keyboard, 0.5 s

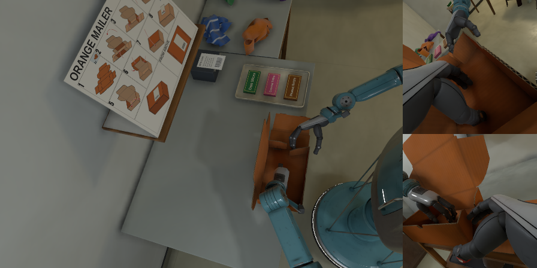R 191 1086 408, -23 42 -88, -97 0 26, 61, tips 15 9 124, 21 85 125, 4 84 125. L 89 1109 287, -1 100 0, -26 0 -97, 62, tips 15 -10 124, 21 -86 126, 4 -88 125. Base. Camera 1906, -17 89 41, 98 18 0

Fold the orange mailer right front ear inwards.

R> a2 s10 index 1 -1 0 L> z6
